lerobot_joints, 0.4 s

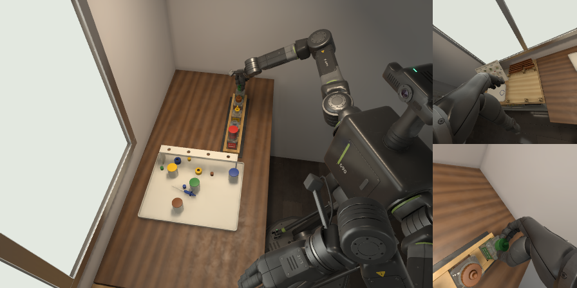R joints 66 112 -98 91 58 -52 90, 160 -762 126, -1 3 -100, -1 -100 -3, 24, tips 14 26 124, 24 64 125, 6 65 126, -10 40 58, -21 40 52. L joints 110 39 -55 87 74 -112 40, 477 234 561, 0 0 -100, -100 0 0, 96, tips 15 12 123, 21 -106 124, 4 -106 125, -13 -107 122, -28 -104 102. Torso joints 352. Base. Camera 618 339 1154, -17 -59 -79, -96 28 0
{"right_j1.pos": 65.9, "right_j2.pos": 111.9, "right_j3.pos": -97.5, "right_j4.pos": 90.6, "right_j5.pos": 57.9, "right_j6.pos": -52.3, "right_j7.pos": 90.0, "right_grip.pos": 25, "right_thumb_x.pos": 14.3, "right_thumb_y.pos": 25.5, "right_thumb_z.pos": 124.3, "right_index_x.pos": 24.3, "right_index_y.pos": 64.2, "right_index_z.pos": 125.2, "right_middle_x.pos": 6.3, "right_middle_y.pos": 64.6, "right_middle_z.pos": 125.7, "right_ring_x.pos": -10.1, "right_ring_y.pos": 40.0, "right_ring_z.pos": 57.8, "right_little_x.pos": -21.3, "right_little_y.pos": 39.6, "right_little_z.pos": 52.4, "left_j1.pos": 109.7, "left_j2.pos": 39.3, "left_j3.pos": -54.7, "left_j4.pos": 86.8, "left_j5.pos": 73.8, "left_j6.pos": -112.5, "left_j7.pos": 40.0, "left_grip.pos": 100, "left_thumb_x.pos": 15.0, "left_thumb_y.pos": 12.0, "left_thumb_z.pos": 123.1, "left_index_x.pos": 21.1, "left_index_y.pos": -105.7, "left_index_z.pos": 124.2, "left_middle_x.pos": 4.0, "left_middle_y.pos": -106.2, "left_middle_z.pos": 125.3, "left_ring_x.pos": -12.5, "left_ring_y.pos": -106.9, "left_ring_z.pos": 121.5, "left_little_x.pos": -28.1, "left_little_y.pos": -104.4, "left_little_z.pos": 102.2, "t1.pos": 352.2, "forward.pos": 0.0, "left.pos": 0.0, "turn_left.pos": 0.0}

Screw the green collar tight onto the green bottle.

{"right_j1.pos": 66.2, "right_j2.pos": 96.6, "right_j3.pos": -91.5, "right_j4.pos": 72.6, "right_j5.pos": 69.5, "right_j6.pos": -86.9, "right_j7.pos": 124.5, "right_grip.pos": 9, "right_thumb_x.pos": 16.3, "right_thumb_y.pos": 41.7, "right_thumb_z.pos": 120.3, "right_index_x.pos": 22.7, "right_index_y.pos": 56.7, "right_index_z.pos": 123.2, "right_middle_x.pos": 5.9, "right_middle_y.pos": 56.0, "right_middle_z.pos": 122.7, "right_ring_x.pos": -9.9, "right_ring_y.pos": 41.3, "right_ring_z.pos": 56.7, "right_little_x.pos": -21.3, "right_little_y.pos": 40.9, "right_little_z.pos": 51.2, "left_j1.pos": 109.7, "left_j2.pos": 39.3, "left_j3.pos": -54.7, "left_j4.pos": 86.9, "left_j5.pos": 73.9, "left_j6.pos": -112.5, "left_j7.pos": 40.0, "left_grip.pos": 100, "left_thumb_x.pos": 15.0, "left_thumb_y.pos": 12.0, "left_thumb_z.pos": 123.1, "left_index_x.pos": 21.1, "left_index_y.pos": -105.7, "left_index_z.pos": 124.2, "left_middle_x.pos": 4.0, "left_middle_y.pos": -106.2, "left_middle_z.pos": 125.3, "left_ring_x.pos": -12.5, "left_ring_y.pos": -106.9, "left_ring_z.pos": 121.5, "left_little_x.pos": -28.1, "left_little_y.pos": -104.4, "left_little_z.pos": 102.2, "t1.pos": 352.2, "forward.pos": -0.2, "left.pos": 0.0, "turn_left.pos": 0.0}
